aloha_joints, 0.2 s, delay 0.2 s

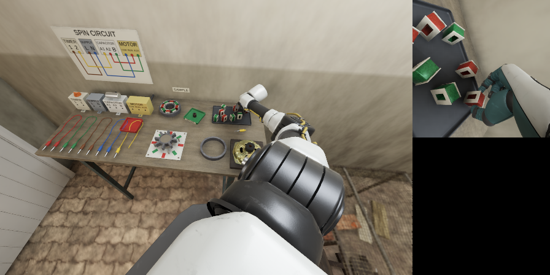R joints 0 59 58 40 -36 3, 330 -774 41, -14 -31 -94, 91 -41 0, 16, tips 15 26 124, 16 68 125, 7 44 74, -10 40 66, -21 39 59. Torso joints 439. Base. Head -49 52. Camera 40 -64 685, 40 -46 -79, -76 -65 0
[-0.006, 1.025, 1.004, 0.701, -0.628, 0.054, 0.16, 0.015, 0.026, 0.124, 0.016, 0.068, 0.125, 0.007, 0.044, 0.074, -0.010, 0.040, 0.066, -0.021, 0.039, 0.059, 0.439, 0.000, 0.000, 0.000, -0.859, 0.908]

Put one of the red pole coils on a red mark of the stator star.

[0.011, 1.011, 0.984, 0.693, -0.622, 0.037, 0.00, 0.016, 0.039, 0.121, 0.016, 0.056, 0.122, 0.007, 0.044, 0.071, -0.009, 0.040, 0.063, -0.020, 0.039, 0.056, 0.439, 0.000, 0.000, 0.001, -0.859, 0.907]
